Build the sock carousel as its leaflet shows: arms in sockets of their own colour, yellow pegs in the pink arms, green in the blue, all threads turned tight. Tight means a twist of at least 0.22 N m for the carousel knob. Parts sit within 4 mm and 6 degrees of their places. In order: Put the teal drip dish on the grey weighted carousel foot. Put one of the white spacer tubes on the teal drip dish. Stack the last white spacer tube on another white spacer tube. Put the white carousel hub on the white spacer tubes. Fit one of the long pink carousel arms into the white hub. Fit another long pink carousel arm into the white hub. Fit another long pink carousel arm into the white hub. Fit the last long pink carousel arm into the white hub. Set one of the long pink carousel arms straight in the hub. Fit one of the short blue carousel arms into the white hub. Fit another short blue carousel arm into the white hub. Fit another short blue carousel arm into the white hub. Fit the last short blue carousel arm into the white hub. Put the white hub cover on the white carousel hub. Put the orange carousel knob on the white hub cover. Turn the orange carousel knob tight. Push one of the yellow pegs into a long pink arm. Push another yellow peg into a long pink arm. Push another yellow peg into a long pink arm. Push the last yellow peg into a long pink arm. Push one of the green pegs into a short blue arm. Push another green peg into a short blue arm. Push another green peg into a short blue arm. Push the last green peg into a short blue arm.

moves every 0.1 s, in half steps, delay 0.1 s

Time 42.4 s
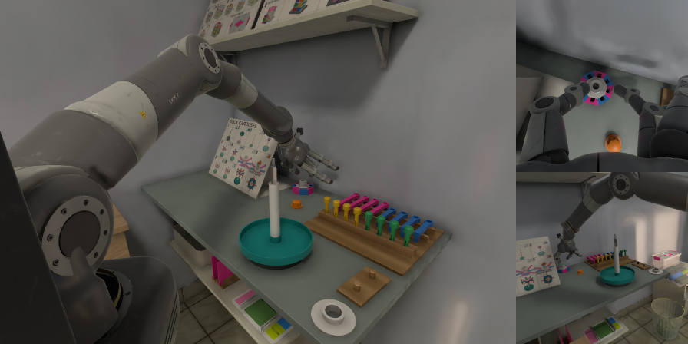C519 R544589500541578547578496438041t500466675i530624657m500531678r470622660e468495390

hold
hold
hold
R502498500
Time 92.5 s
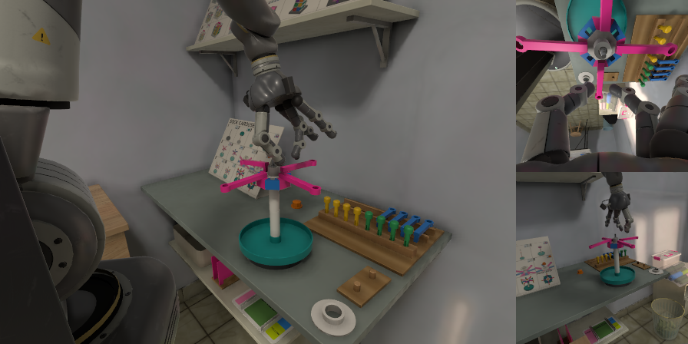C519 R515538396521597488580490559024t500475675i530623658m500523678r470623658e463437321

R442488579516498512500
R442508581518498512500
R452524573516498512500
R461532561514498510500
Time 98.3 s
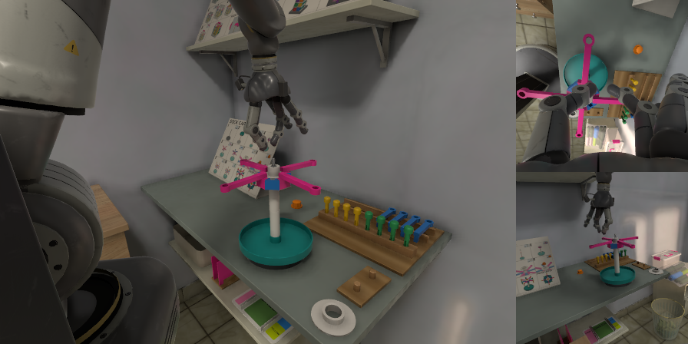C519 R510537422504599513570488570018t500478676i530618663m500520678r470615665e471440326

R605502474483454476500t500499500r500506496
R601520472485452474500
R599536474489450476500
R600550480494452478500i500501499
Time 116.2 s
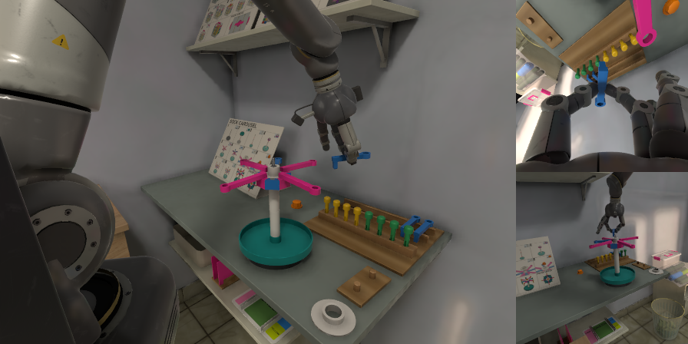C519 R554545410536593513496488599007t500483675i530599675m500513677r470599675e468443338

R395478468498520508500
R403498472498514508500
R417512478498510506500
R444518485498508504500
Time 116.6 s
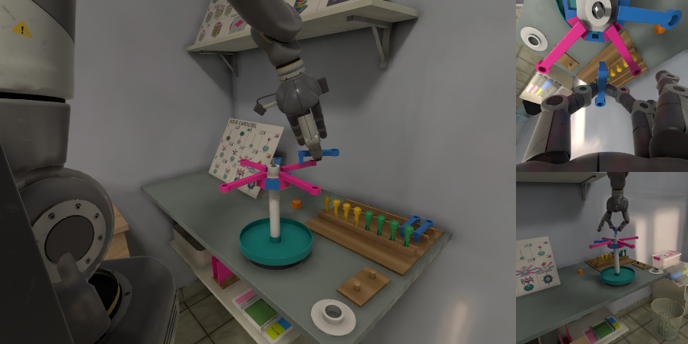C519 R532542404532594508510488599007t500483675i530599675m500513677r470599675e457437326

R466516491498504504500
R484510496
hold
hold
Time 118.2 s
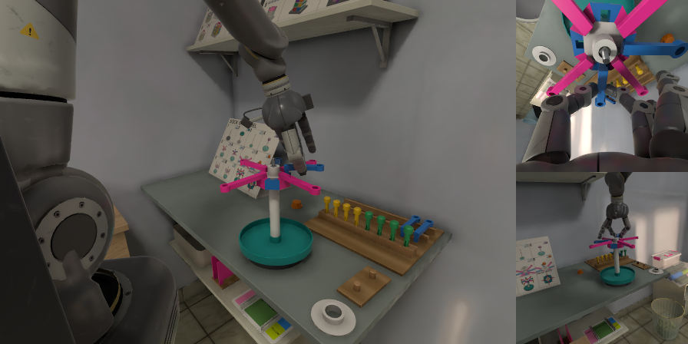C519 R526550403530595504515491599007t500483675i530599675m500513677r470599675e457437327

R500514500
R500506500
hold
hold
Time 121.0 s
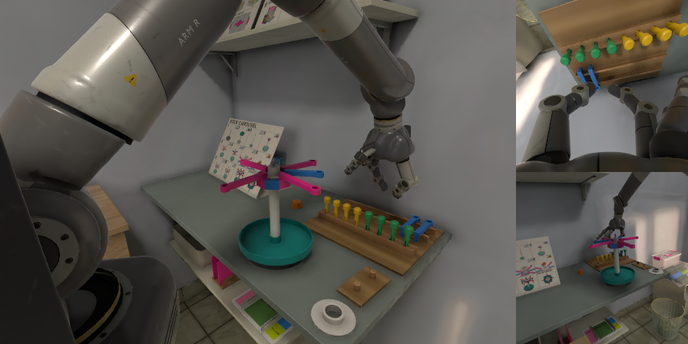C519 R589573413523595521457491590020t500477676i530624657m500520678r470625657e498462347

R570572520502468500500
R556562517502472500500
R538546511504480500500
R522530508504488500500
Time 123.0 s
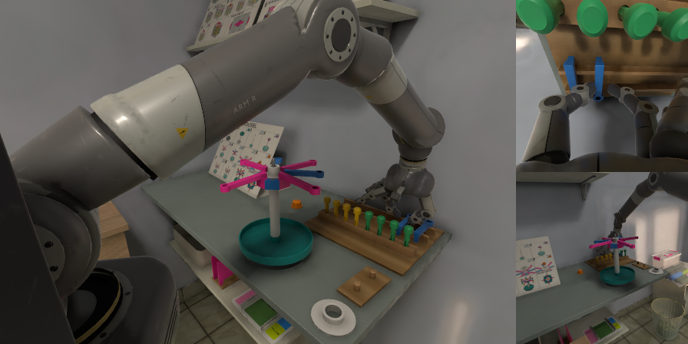C519 R604597420516595527434490575020t500477676i530624657m500520678r470625657e520488349

R502516498
R500512500
hold
hold
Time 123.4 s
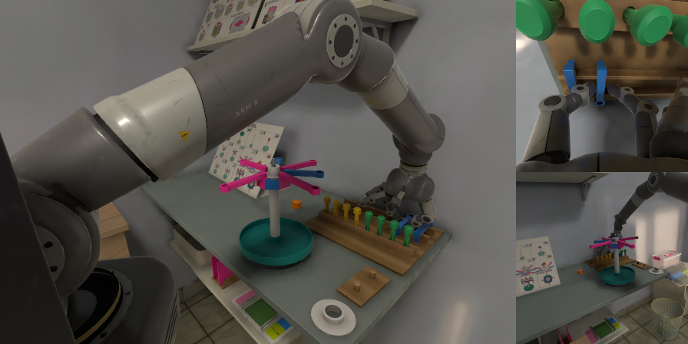C519 R604600420516595527434490575020t500477676i530624657m500520678r470625657e521490349

hold
R500500500t500506500m500496501
R500502500
R500500500t500506499m500496500
Rt500506500m500494500
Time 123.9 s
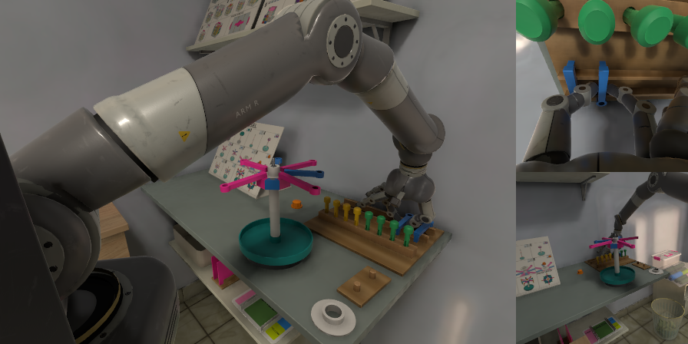C519 R604600420516595527434490575012t500482676i530624657m500518679r470625657e521490349

R500496500t500505498m500492497r500499501
R500496500t500514494i500495505m500477489r500495505
R500492500t500523488i500493506m500464479r500493506
R498486500t500526486i500493506m500461477r500493506
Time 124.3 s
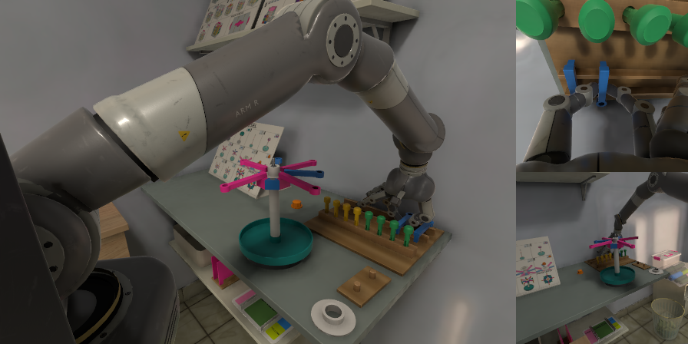C519 R604599420516595527434490575008t500484676i530622659m500515678r470622659e521489349

R498474500i500492506r500492506
R498462498500502500500i500492506m500461478r500492506
R494448494500508500500i500492506r500492506
R486434490500514500500i500492505r500492505
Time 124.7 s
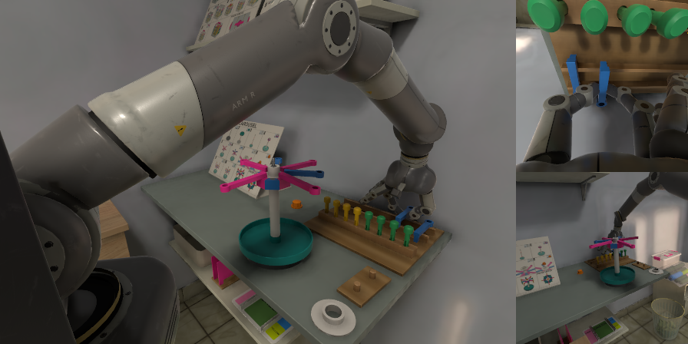C519 R604593419517595527435490576007t500485675i530612667m500515677r470613667e520486348

R474422479502526498500i500493505r500493505
R463414465502538498500
R449414455500546498500i500496502r500496502
R439420447500552498500i500502499r500502499
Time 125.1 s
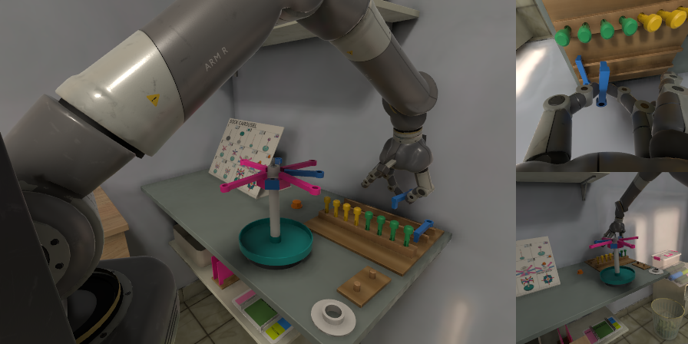C519 R597575413524594524455489588007t500485675i530605672m500515677r470606672e509471346

R429426442500554498500i500502498r500502498
R425432438498556498500i500499500r500499500
R421438440496556498500
R415440444496558500500i500495502r500495503
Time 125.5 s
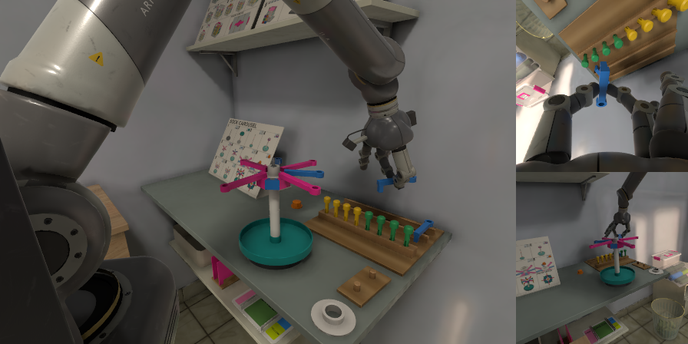C519 R581559400534593513494489599007t500485675i530604672m500515677r470604672e486452344

R413440448498562502500i500495502r500495503
R411442452498564502500i500495502r500496502
R405446460496566504500i500494502
R403446470496570504500
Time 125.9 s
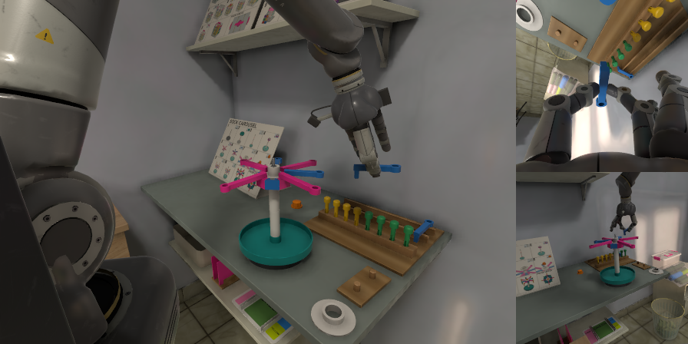C519 R561546389536593497540488591007t500485675i530598675m500515677r470599675e466442337

R402450480498574504500r500498500
R398456488498574504500
R396468496500576504500r500497501
R396482506500576504500
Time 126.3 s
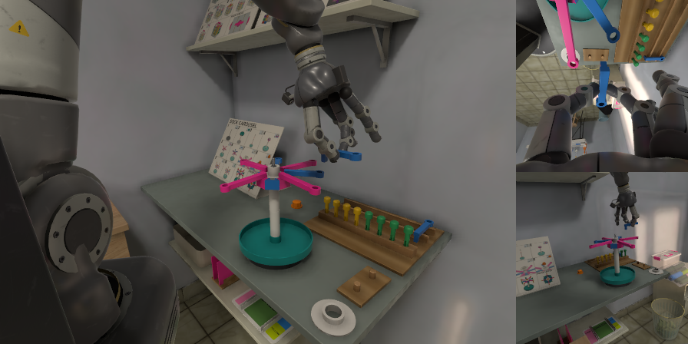C519 R539535384527594481582488555007t500485675i530594676m500515677r470596675e456438331

R396504514498572504500
R398524518498568504500
R410538518498558502500
R428542516498546502500
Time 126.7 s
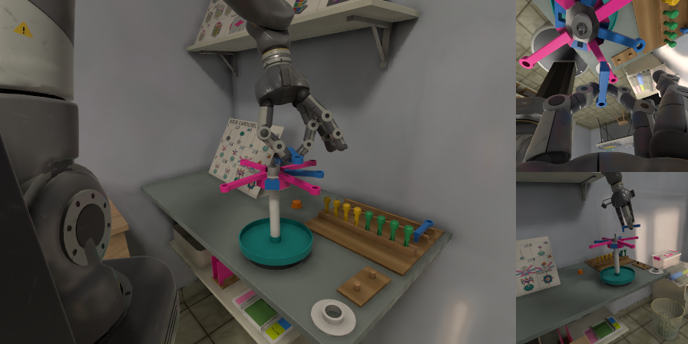C519 R516538387512595471599489505007t500485675i530594676m500515677r470595676e452438332

R450536513500530502500
R470524509500516502500
R488512502500508502500
hold
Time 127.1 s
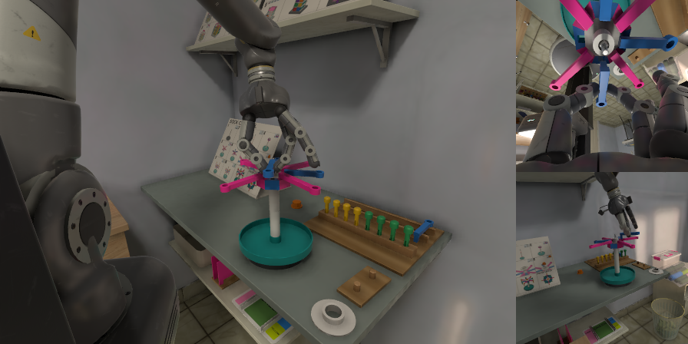C519 R506544389505595469598489485007t500485675i530594676m500515677r470595676e450440336

R500500500
hold
hold
hold
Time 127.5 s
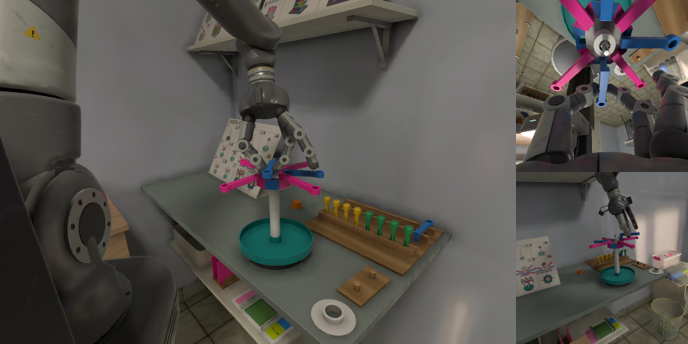C519 R506545389505595469598490484007t500485675i530594676m500515677r470595676e450440337

R500504500
R500508500502498500500
R500512500
R500514498
R500516500
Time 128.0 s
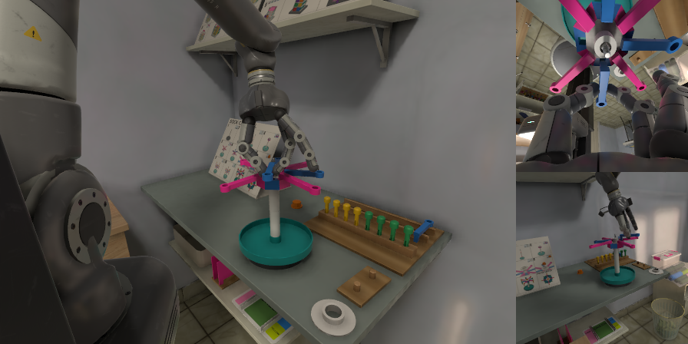C519 R506546389505595470598490485007t500485675i530594676m500515677r470595676e450440337

R500516500
R500518500
R500520500
R500518500
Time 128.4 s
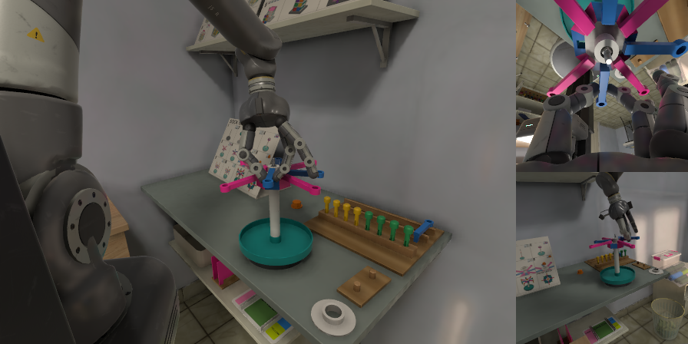C519 R506550389505595470598490485007t500485675i530594676m500515677r470595676e450441338

R500512500
R500506500502500500500
hold
hold
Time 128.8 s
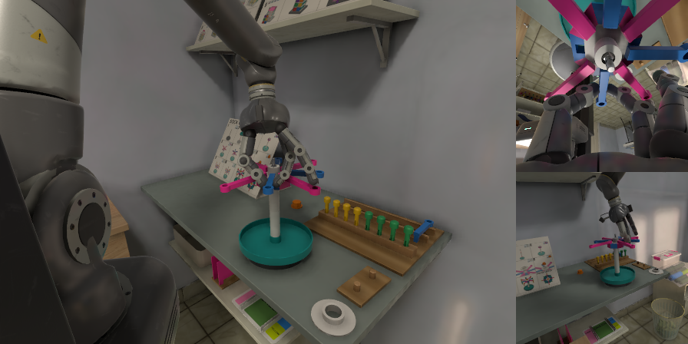C519 R506553389505595470598490485007t500485675i530594676m500515677r470595676e451441340

R500500500
Rt500519491m500469484
Rt500507497m500489496
R500502500t500499500m500501500
Rt500498500m500502500
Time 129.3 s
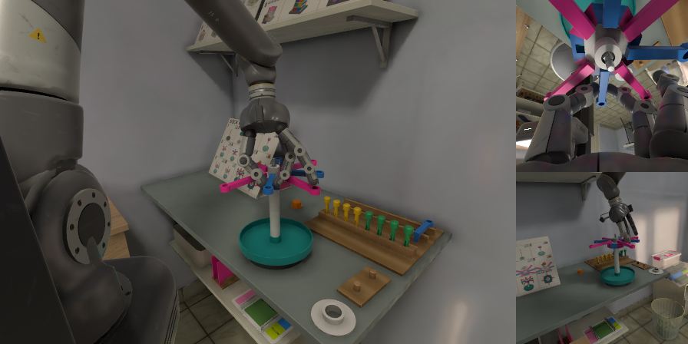C519 R506553389505595470598490485008t500485675i530594676m500516678r470595676e451441339

R500500500t500497500m500502500
R500498500t500497500m500502500
R500496500t500496500i500504498m500502500r500504498
R500490500i500509496r500508496
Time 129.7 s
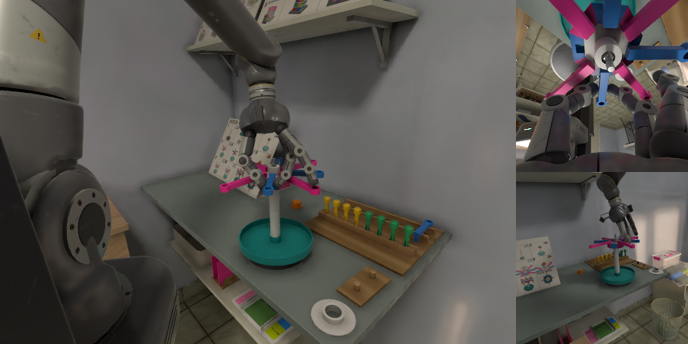C519 R506553389505595470598490485014t500481675i530594676m500519678r470595676e451441339

R502482500i500519490r500518490
R508470500t500498500i500517490r500520488
R516458500502502500500i500515490r500518488
R536448495508504500500i500511492r500512491
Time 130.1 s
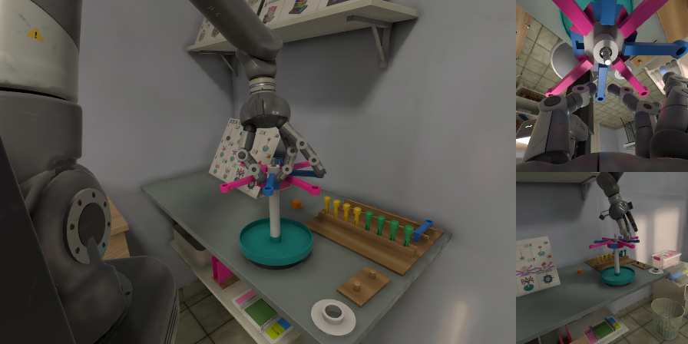C519 R507549389505595471598490485018t500478675i530610668m500520678r470612667e451440338

R560446493512508498500i500508494
R586456488516512496500i500506495r500503497
R604474488522514494500i500504497r500502498
R610496486526516493500i500503498r500502498
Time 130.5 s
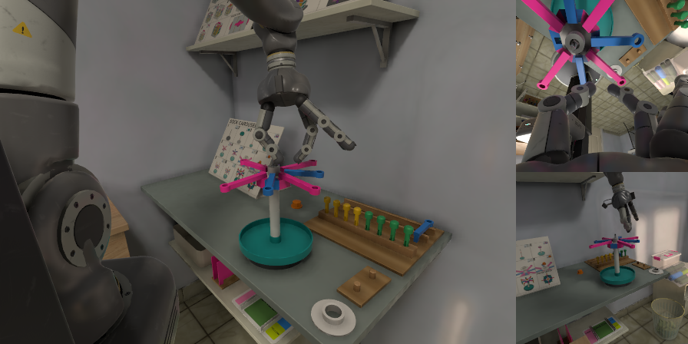C519 R520538388506598479597490478019t500477676i530622659m500520678r470623659e453439333

R612516486526516491500r500504496
R610536494526518489500
R606548502524518489500
R604556510522520490500r500504496
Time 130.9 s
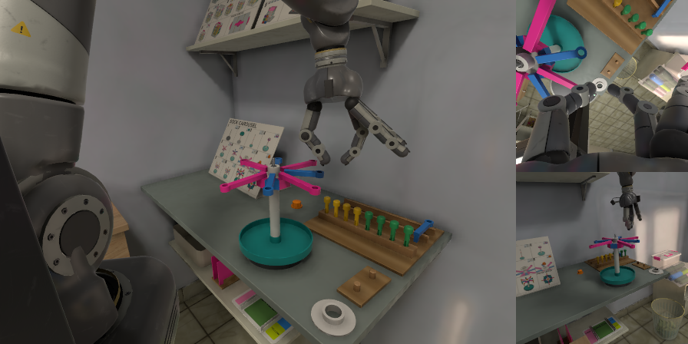C519 R544541385509600496593490464019t500477676i530625657m500520678r470622659e460440336

R600562518520520488500
R595564528516520488500
R593564534514520490500
R591566540512522492500
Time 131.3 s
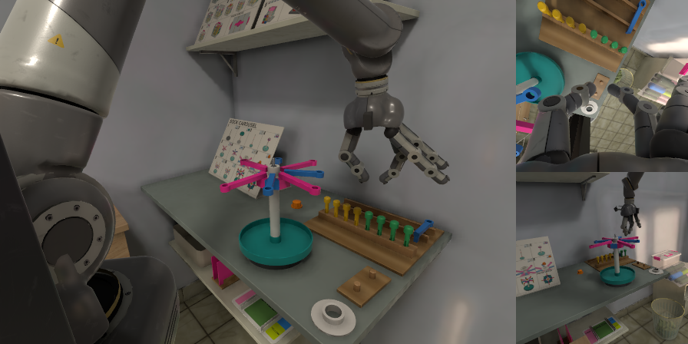C519 R567554389516598507586490449019t500477676i530625657m500520678r470622659e472448347

R589568546510522492500
R585568550510522492500
R583570550508522492500
R583572548506520492500
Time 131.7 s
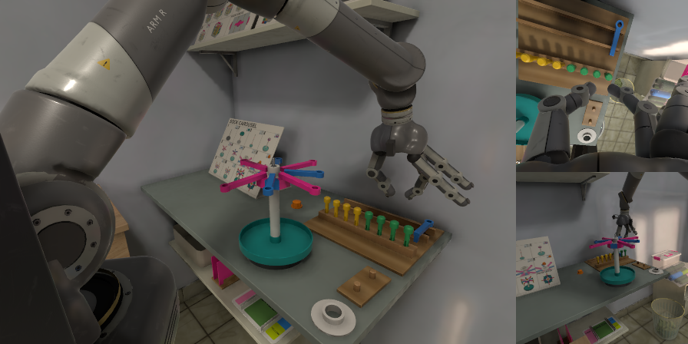C519 R587568399522597511575490435019t500477676i530625657m500520678r470622659e486463360

R581576546506518494500
R571572538506516494500
R559562529506514494500
R540544519504510494500
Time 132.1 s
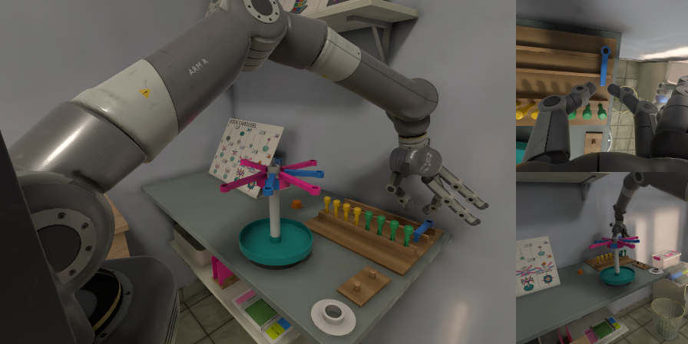C519 R605584408527596510565489425019t500477676i530625657m500520678r470622659e500484369

R524530511504506496500
R510516506
hold
hold
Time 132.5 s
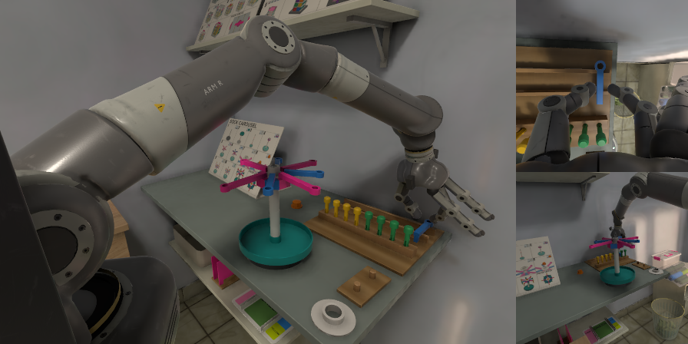C519 R612591410529595510561489421019t500477676i530625657m500520678r470622659e504492370

hold
R500510500
R500522498
R500532498
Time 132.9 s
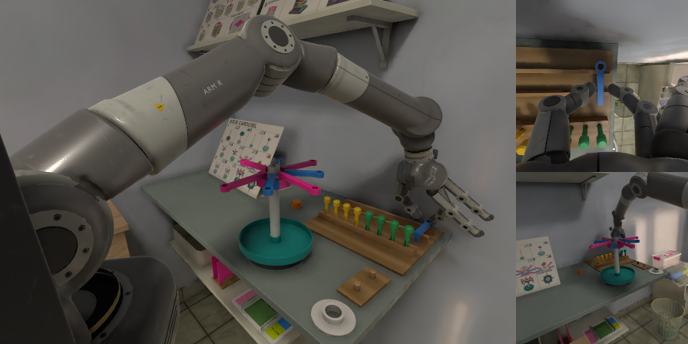C519 R612592411530595510561490421019t500477676i530625657m500520678r470622659e504492370

R500536498
R500528500
R500518500
R498508500
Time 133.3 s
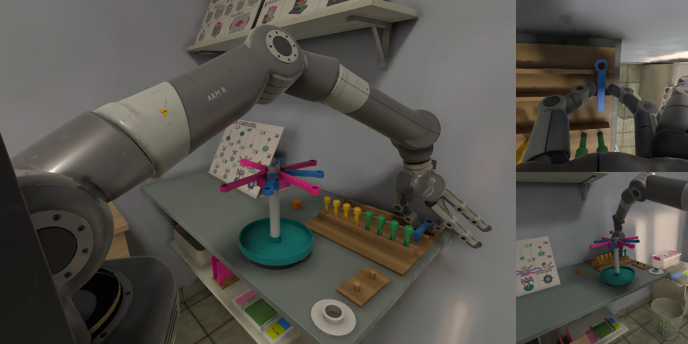C519 R612599410530595510561489421019t500477676i530625657m500520678r470622659e506496371

hold
hold
hold
Rt500503500m500496500r500503497
R500502500t500504500m500495500
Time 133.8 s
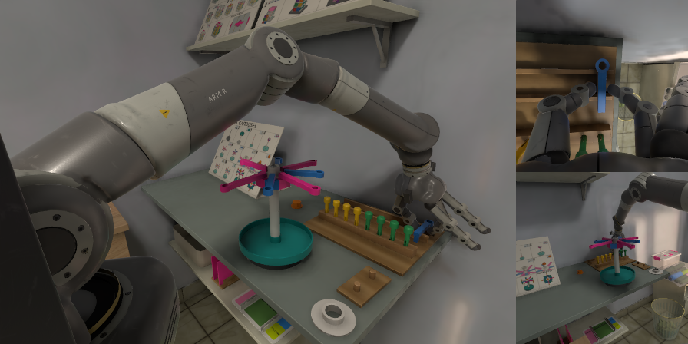C519 R612600410530595510561490421019t500478676i530625657m500520678r470622660e506496371

R500500500t500504500m500495500
Rt500504500m500495500
R500496500t500499500m500499499
R500496500t500509496i500498502m500485493r500502498
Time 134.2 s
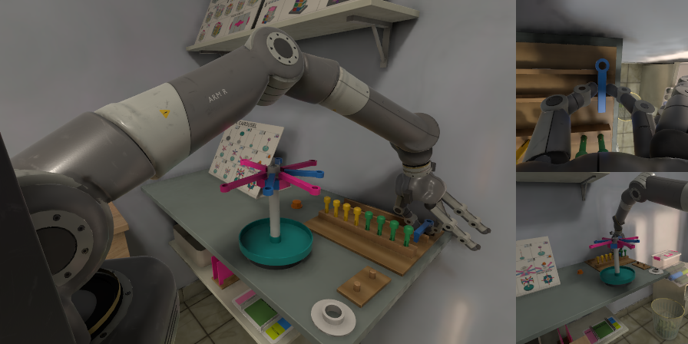C519 R612600410530595510561490421011t500481676i530625657m500516679r470621660e506496371

R500492500t500518492i500495505m500471485r500498501
R498486500t500526487i500491507m500462478r500495504
R498474500i500492507m500464479r500494505
R496462500500498500500i500492506r500495504
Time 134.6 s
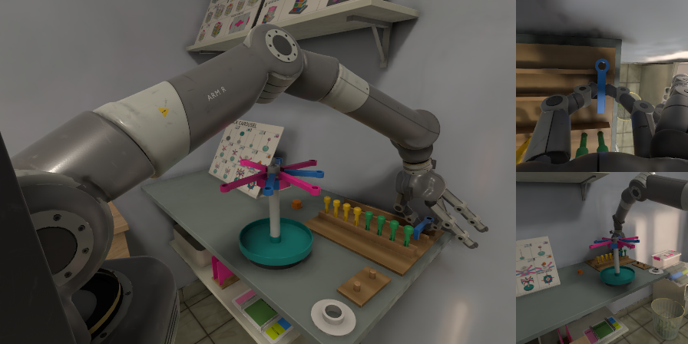C519 R611598410530595510561490421007t500482675i530617663m500513677r470614666e505495371

R488446500500494500500i500492506m500464479r500496503
R476434499502488498500i500492505
R456424499502478496500i500493505r500497502
R440418497504470496500i500494504
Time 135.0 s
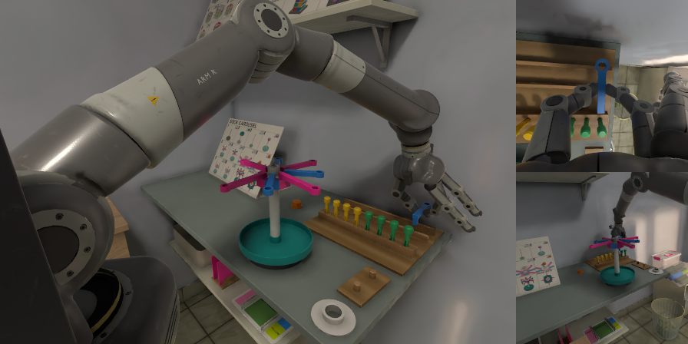C519 R608585410530594514566489426007t500483675i530608670m500513677r470610669e502486369

R426414494504464498500
R420414486504458498500i500500499
R414418482504454498500i500501499r500499500
R411422478504452500500i500499500
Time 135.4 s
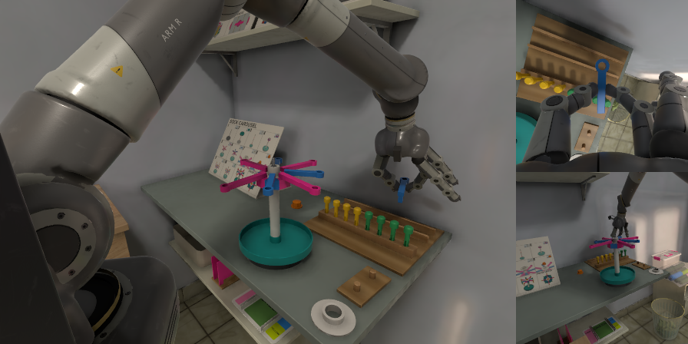C519 R591566409528592526585489448007t500483675i530604672m500513677r470608670e490464358

R407426474504450502500i500495503r500498501
R405432474502450502500r500495503
R403436474500450502500
R399438476498448504500
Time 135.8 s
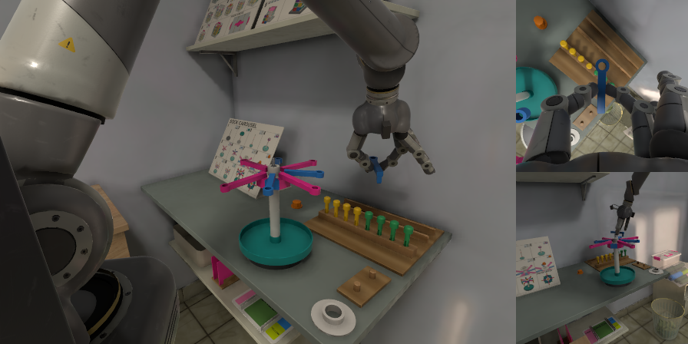C519 R570550404517591537598488483007t500483675i530600674m500513677r470604672e479447339

R397442476498448504500
R397448478496448502500
R394452482496448502500
R390456486494446502500
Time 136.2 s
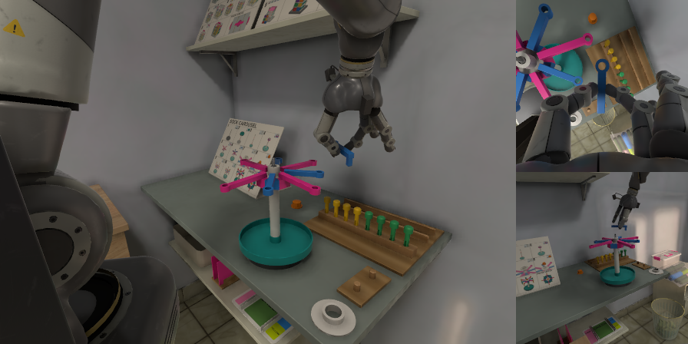C519 R546538399503592539597488522007t500483675i530600675m500513677r470602674e468439324

R388462492494444502500
R386470497494442500500
R386482505492440500500
R386494513492436498500
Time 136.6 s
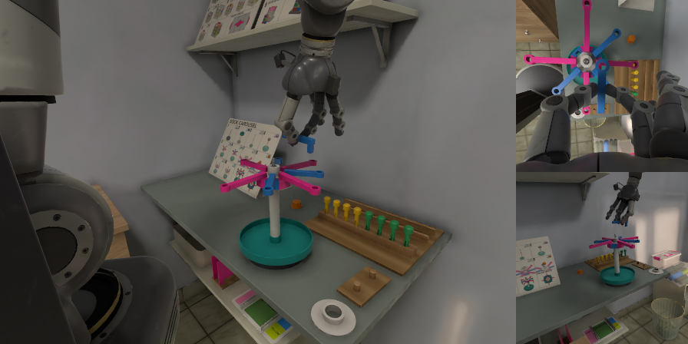C519 R521530398488593534578488561007t500483675i530600675m500513677r470602674e458435314

R395518524494434498500
R407538532496436498500
R429552536496444500500
R451556533498454500500
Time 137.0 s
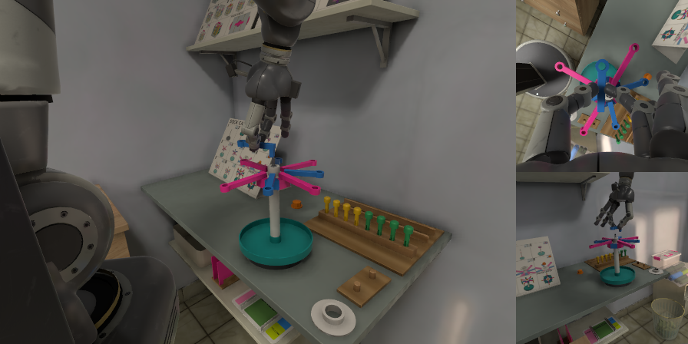C519 R499535403477595522540489591007t500483674i530600675m500513677r470602674e456435315

R473548527500468500500
R486532516500482500500
R496514506500492500500
R498504502
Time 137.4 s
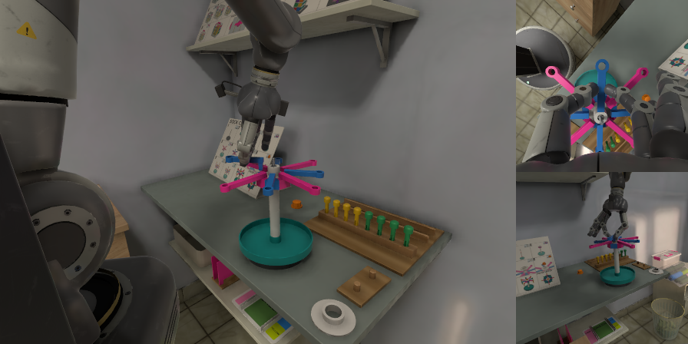C519 R493545408473595515519490598007t500483674i530600675m500513677r470602674e459437324

hold
hold
R500502500
R502504500498500498500
R502508500
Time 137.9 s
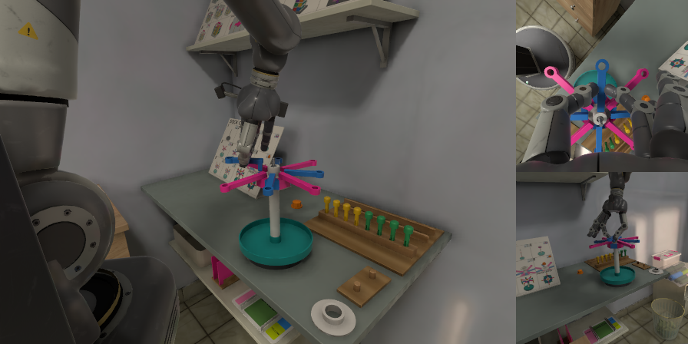C519 R493545408473595515519490598007t500483674i530600675m500513677r470602674e460437324

R500512502496500498500
R500514502
R500516502500500498500
R500518500
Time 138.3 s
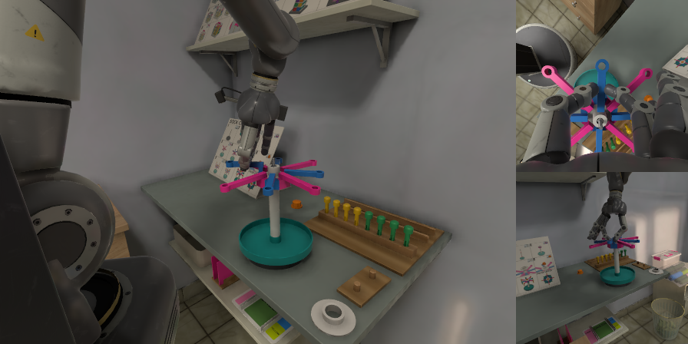C519 R493548408475596513519492598007t500483674i530600675m500513677r470602674e460438326

R498520498
R500518500
R500512500
hold
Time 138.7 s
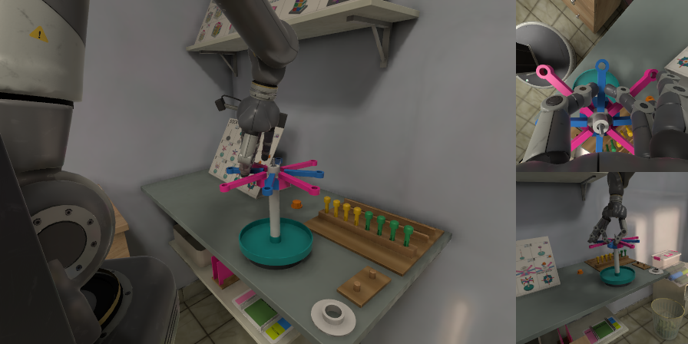C519 R493552408475596513519491598007t500483674i530600675m500513677r470602674e461438328

R500502500
hold
hold
Rt500519491m500472486r500499500
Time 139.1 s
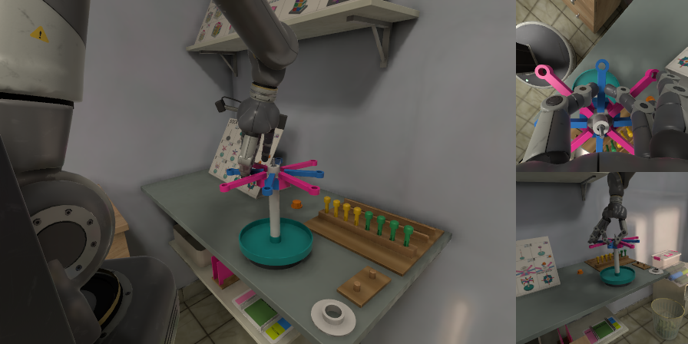C519 R493552408475596513519491598007t500483674i530600675m500513677r470602674e461438328

R500502500t500507497m500490496
Rt500499500m500501500r500501500
R500498500t500498500m500502500
Rt500497500m500502500
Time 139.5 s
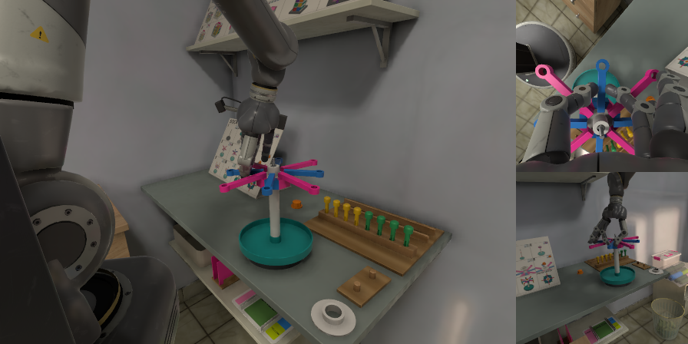C519 R493553408475596513519491598010t500481675i530600675m500515677r470602673e461438328

R500496500t500496500m500503500
R500490500t500493501i500512492m500507500r500508494
R500484498t500495501i500518488r500513491
R502470494498504500500t500497501i500519487
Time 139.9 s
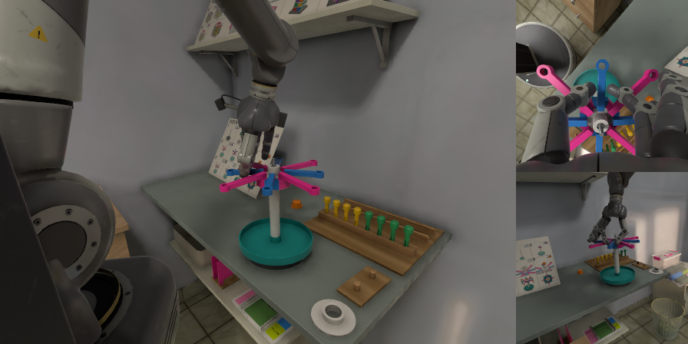C519 R493551408475596513519491598021t500476675i530606671m500520677r470606671e461438327

R506456486498508500500i500513490r500513490
R513446468498518498500i500508494r500511491
R523444447498530496500
R536448429496544494500i500503497
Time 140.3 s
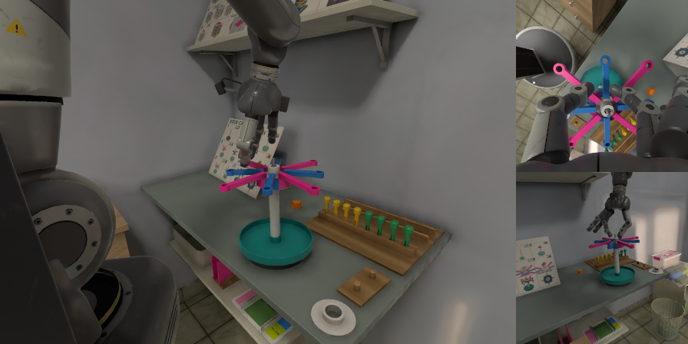C519 R495541403478596515529492595025t500475676i530622659m500523678r470622660e458436321

R552460417492554494500r500502498
R564478415492560494500
R572498414490564494500
R572516416490568496500
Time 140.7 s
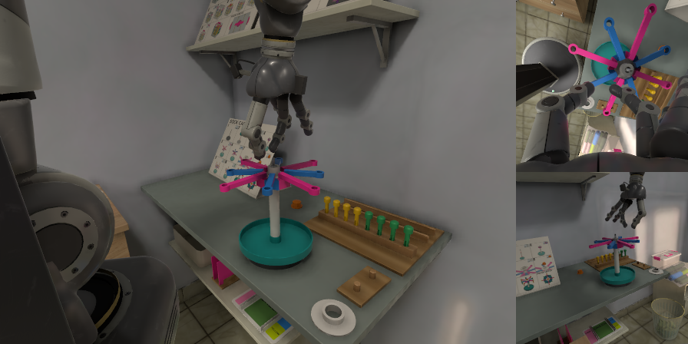C519 R508534385490598518566493575025t500474676i530624657m500523678r470624657e451434306

R572532420490572496500
R566552425488572498500
R560566431488572500500
R553580437490572500500
